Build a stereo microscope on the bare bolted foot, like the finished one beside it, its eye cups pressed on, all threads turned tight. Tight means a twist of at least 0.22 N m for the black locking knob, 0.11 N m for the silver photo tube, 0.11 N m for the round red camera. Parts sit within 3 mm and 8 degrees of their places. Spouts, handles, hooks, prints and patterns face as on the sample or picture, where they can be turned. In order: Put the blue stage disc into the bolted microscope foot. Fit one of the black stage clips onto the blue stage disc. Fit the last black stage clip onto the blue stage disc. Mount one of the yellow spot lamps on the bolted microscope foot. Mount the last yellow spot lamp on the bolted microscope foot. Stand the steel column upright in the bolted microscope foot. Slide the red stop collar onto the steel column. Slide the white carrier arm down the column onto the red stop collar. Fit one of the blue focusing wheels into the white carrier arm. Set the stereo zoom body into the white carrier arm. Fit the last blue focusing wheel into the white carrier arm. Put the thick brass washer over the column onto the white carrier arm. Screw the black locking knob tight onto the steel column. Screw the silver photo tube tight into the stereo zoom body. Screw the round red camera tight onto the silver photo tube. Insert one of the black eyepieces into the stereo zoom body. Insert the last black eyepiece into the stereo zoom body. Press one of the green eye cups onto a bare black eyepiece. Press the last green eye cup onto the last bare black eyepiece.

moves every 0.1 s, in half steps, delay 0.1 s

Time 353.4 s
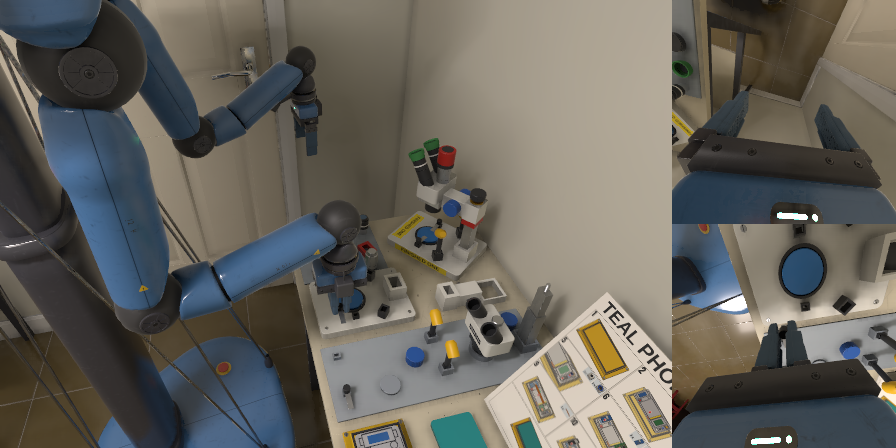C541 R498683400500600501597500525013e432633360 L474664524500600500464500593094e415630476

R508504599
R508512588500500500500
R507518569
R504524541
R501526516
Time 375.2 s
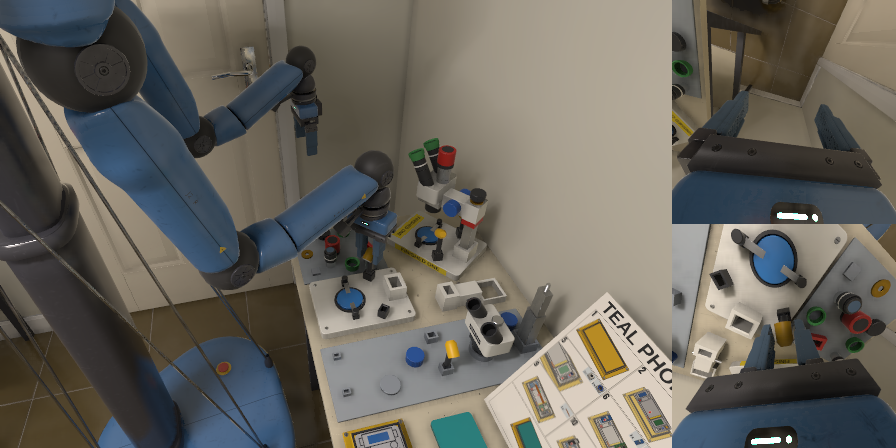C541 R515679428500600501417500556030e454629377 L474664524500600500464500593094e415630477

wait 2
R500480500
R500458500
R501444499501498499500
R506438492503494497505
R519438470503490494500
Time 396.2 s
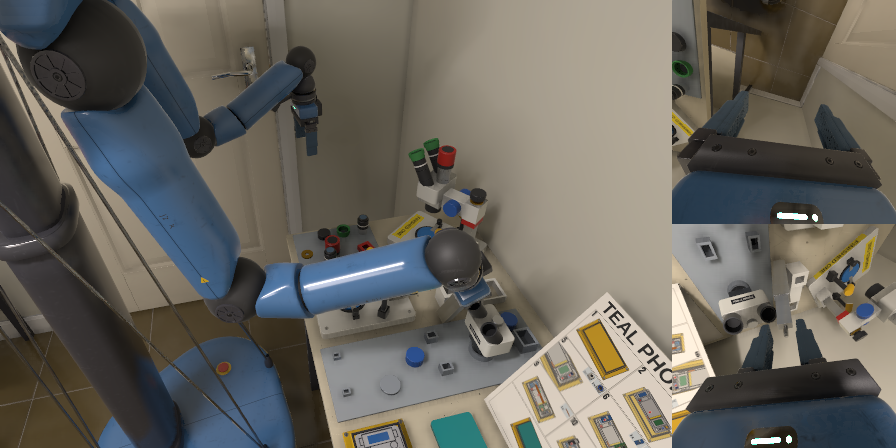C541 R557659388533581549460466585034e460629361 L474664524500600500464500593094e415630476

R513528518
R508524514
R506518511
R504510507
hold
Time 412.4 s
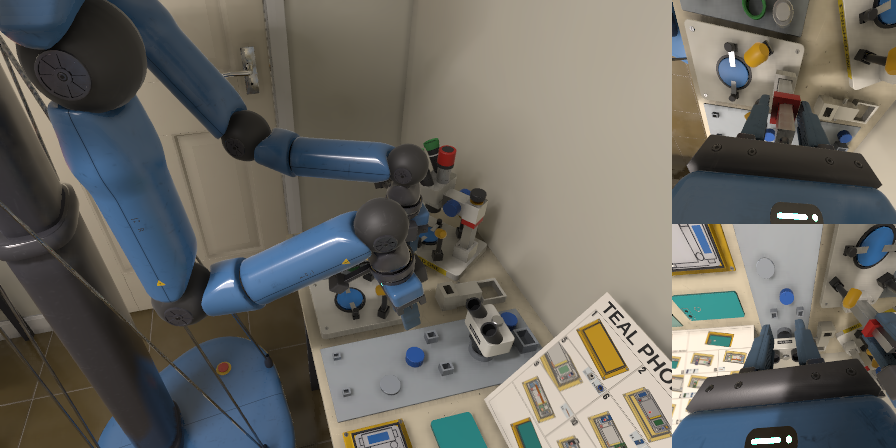C541 R527659371524597509464500593032e439633362 L529670418500600500597500524040e453611443

L500456500
L499444499
R500500503500500500524 L499438499
R510504516499502501500 L500434500
R523508528499502504500 L500436503500498500500
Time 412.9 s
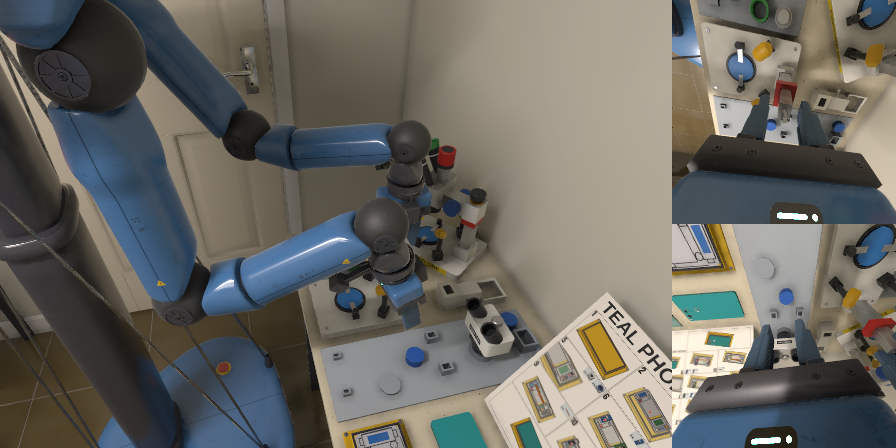C541 R528659372524597509464500593032e439633362 L529657418501600500597499524040e453610443

R537512545499502510500 L496442510500494494500
R544516558497504514500 L487450521497488489500
R546516567496506518500 L473468547496480482500
R548516571494508523500 L459482569496472476500
R549516572491508525500 L449494582493460473500
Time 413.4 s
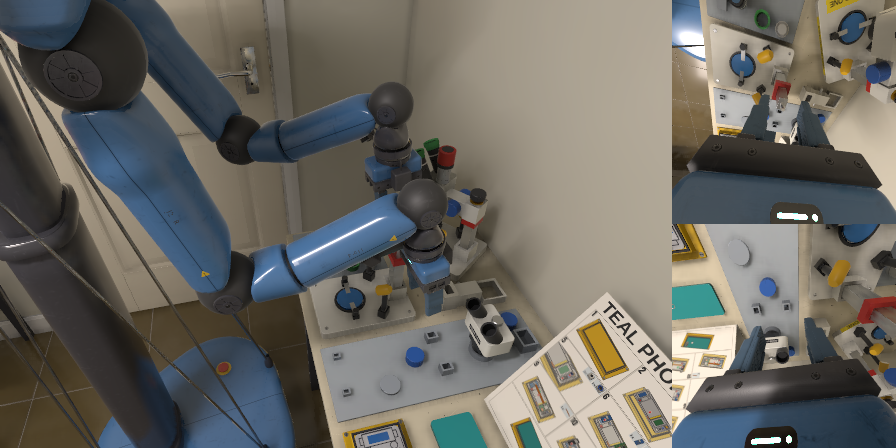C541 R539663387512599505468499595056e455630366 L524644425512599499593489536040e449615446

R548516571490508527500 L446502585492452472500
R549518570491508525500 L449506585490444473500
R551518568494508523500 L452508579489440474500
R546516564496506516500 L454508573487438479500
R539514554497504511500 L456508572486438480500
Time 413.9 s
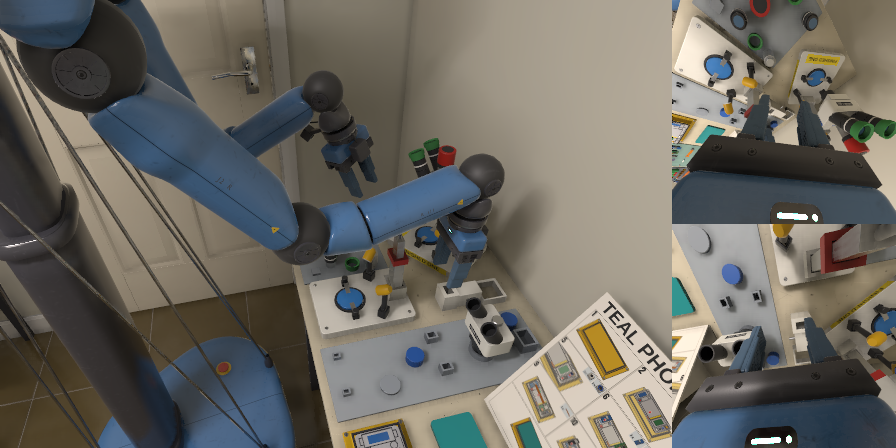C541 R554669408487599497476500597056e487614381 L509644450539592503553475581040e418630459

R528510540499502507500 L453508572483438480500
R520506526 L450510575480440483500
R510504513500500500500 L446510579482440487500
R501500504 L443510582482442490500
L440512585482448496500
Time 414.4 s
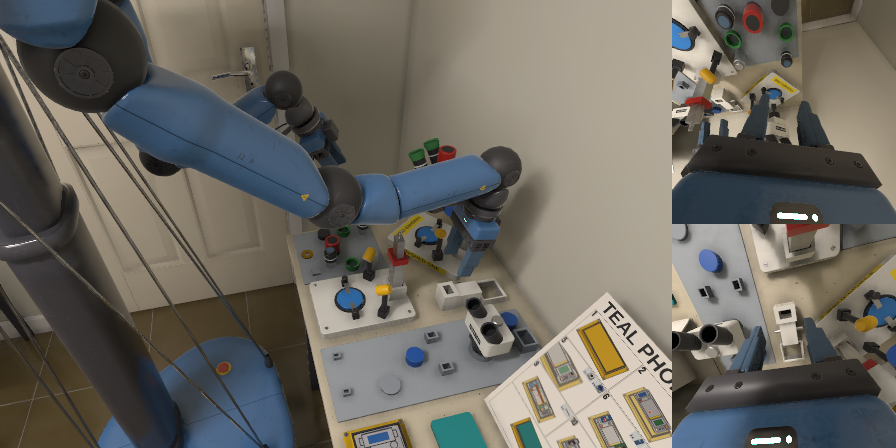C541 R559670414483599496477500597056e495606386 L495647472547587513496488599040e396633462

L440512585484456501500
L443508579486466506500
L447506569489474508500
L459506552491482508500
L473504535494490506500
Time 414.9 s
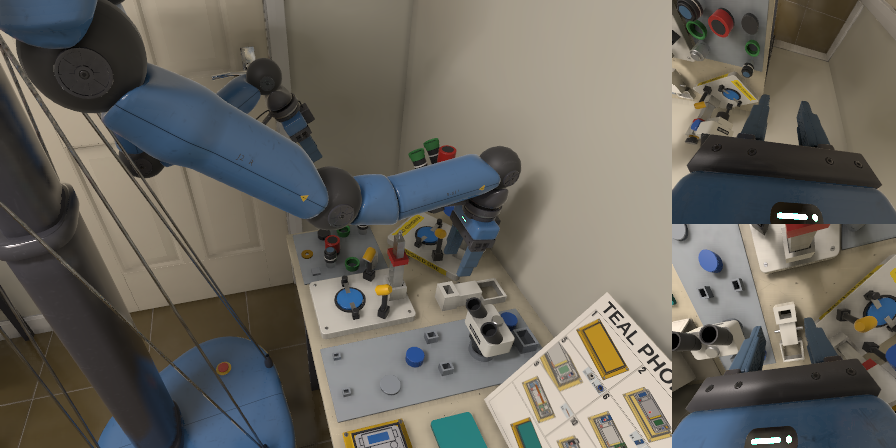C541 R559670414483599496477500597056e495606386 L480649491539591514466500594040e390632460

L487500518499496504500
hold
hold
hold
R500500500 L500502500
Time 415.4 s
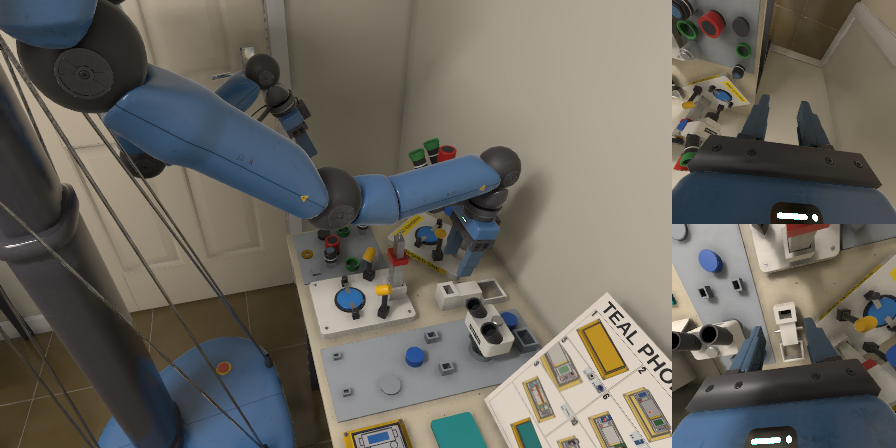C541 R559670414483599496477500597056e495606386 L479650494537592514465500594040e390632460

R500510500e501508501 L500510500e499510499
R500526500e501526501 L499526499e500528500
R500538500e500540500 L499538499e500540500
R500540500e500542500 L500540500e500542500
R500532500e500536500 L501532501e501536501
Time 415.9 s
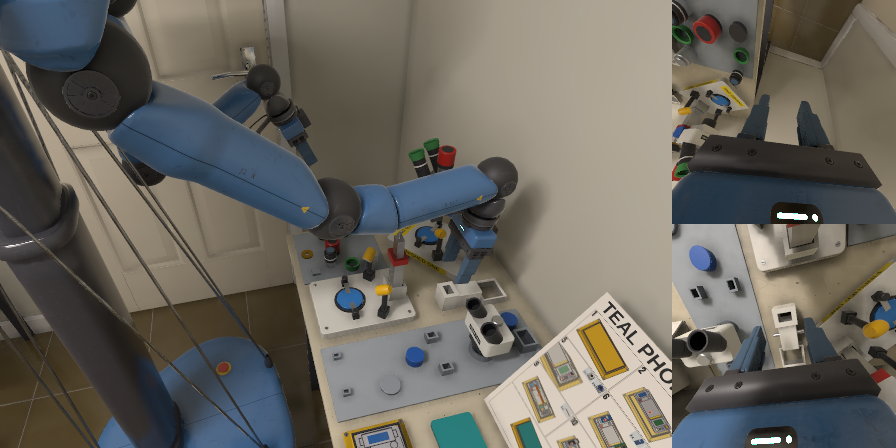C541 R559678414483599496477500597056e495613386 L479657494537592514465500594040e390640460

R500518500e500520500 L500518500e501522501
hold
hold
hold
L500500500
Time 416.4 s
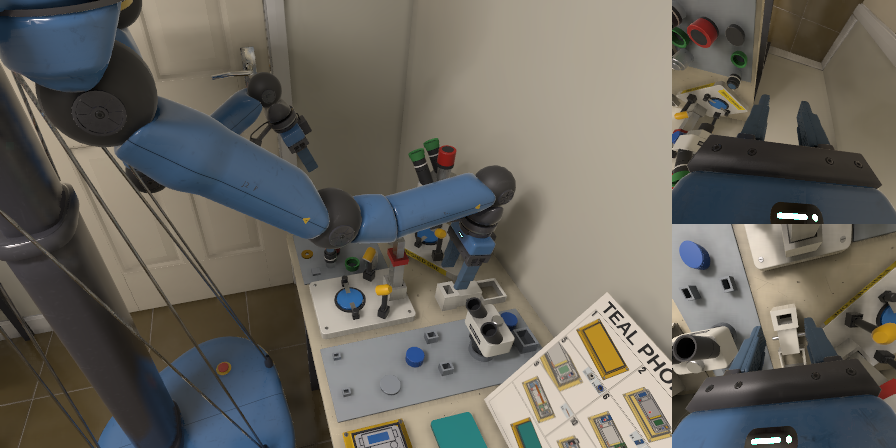C541 R559680414483599496477500597056e495616386 L479660494538592514465500594040e390642460

hold
R500510500
R500522500
R500528500
R497528500
R496518499
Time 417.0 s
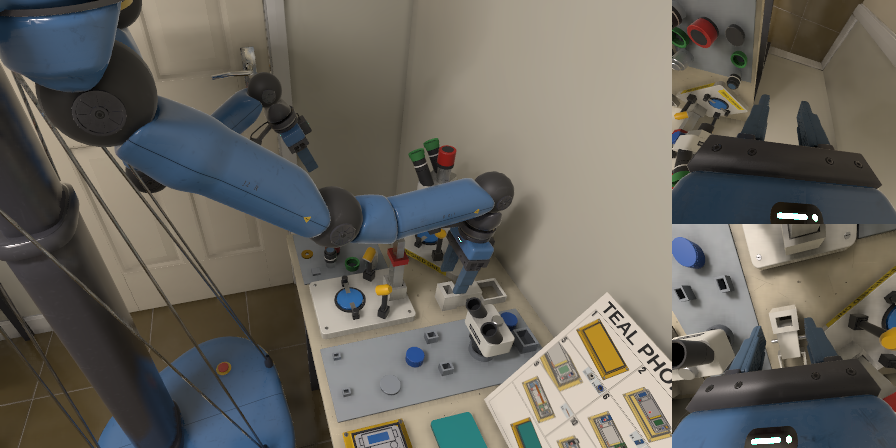C541 R559685414483599496477500597056e496615387 L479660494537592514465500594040e390642460

R497508500
hold
hold
hold
R496518499
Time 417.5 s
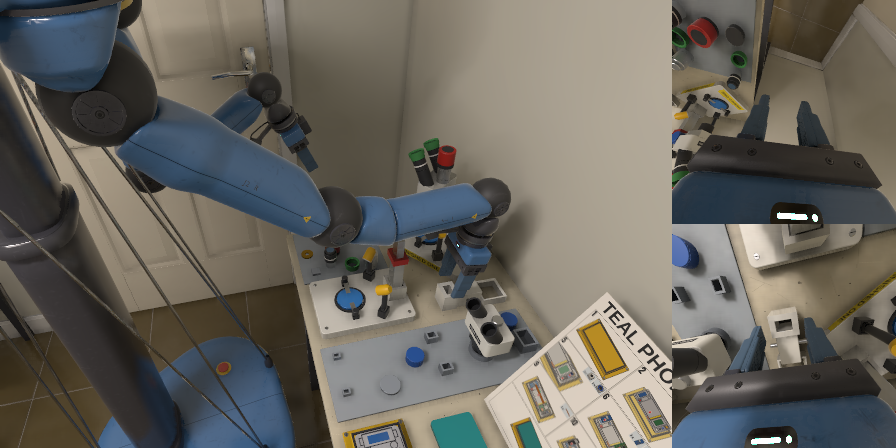C541 R558687414484599496477500597056e495615387 L479660494537592514465500594040e390642460

R493536499
R493538499
R496530499
R497518500
hold
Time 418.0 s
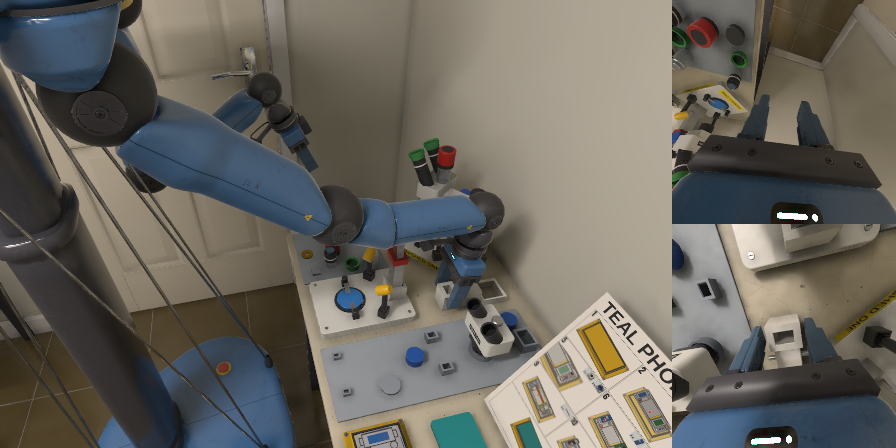C541 R557695414483598496477500597056e496615387 L479660494537592514465500594040e390642460

hold
R500498500500500500460
R500500500500500500460
R501500499500500500460
R500498500500500500460
R500498500500500500490
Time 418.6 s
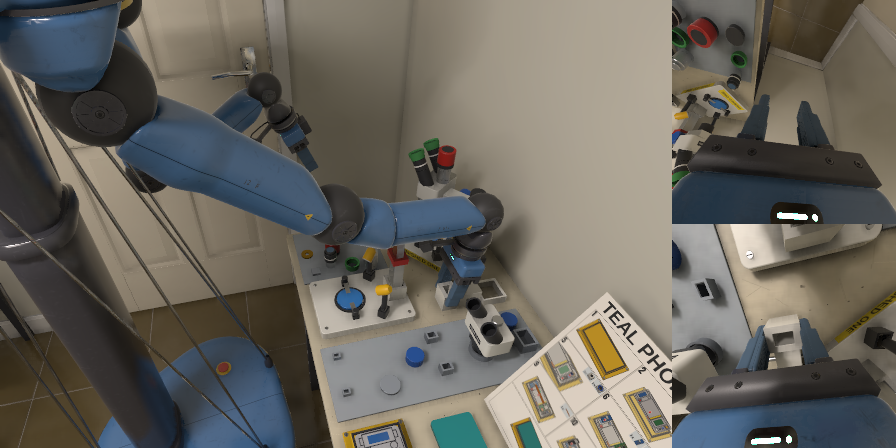C541 R557696414483599496477500597042e496614387 L479660494537592514465500594040e390642460

R500498500500500500490
R500498500500500500490
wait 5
R500496500 L500496500
R499486499e500486500 L500486500e499488499
R500472500e500472500 L499474499e497472500
R500458500e500462500 L497462500e499462499
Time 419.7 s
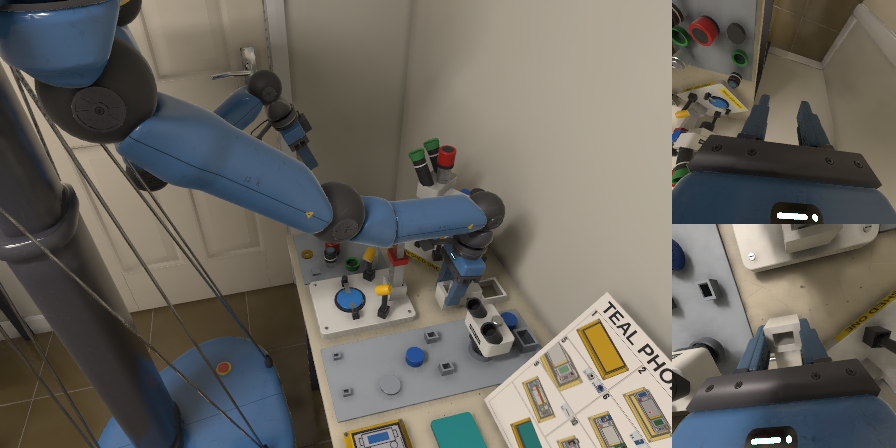C541 R557693414483598496477500597042e496611387 L479656494537592514465500594040e390639460

R500448500e496464499 L497452500e501458501
R500442500e494464497 L500446500e506458503
R500450500e496462499 L500452500e503458500
R500454500e499460499 L500456500e500458500
R500456500e500460500 L499458499e499458499
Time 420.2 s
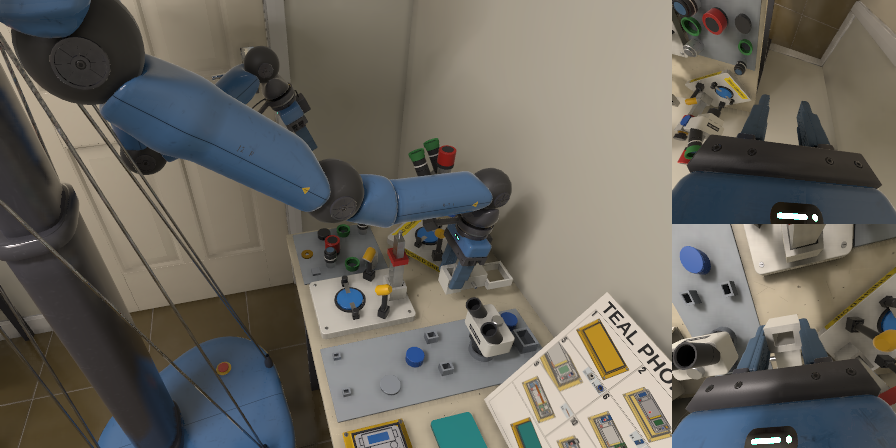C541 R557680414483598496477500597042e496603387 L479644494538592514465500594040e391630460

R500458500e500460500 L499460499e499458499
R500460500e500460500 L497460500e499460499
R500456500e499462499 L499458501e500460500
R499456501e497462500 L500460500e500460500
R499458501e500460500 L500460500e499460499
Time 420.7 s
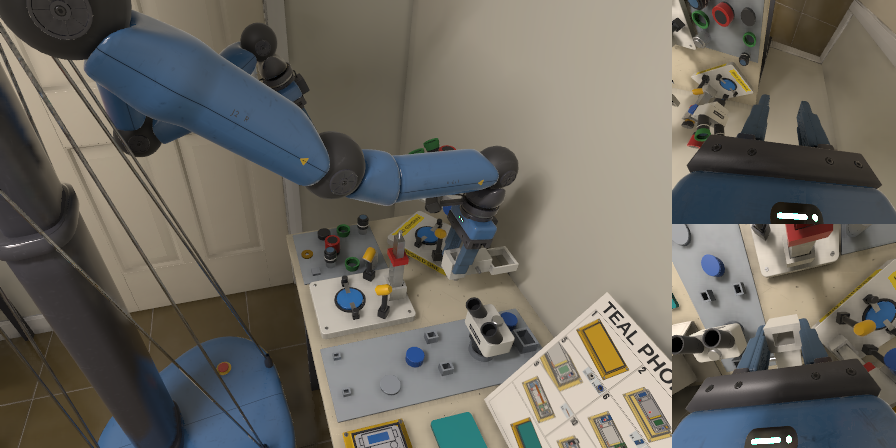C541 R557669414483598496477500597042e496591387 L479633494537592514465500594040e391619460

R500460500e500460500 L499460499e497460500
R500464500e501458501 L499464499e496460499
R499472499e504458501 L500476500e492462497
L499488501
hold
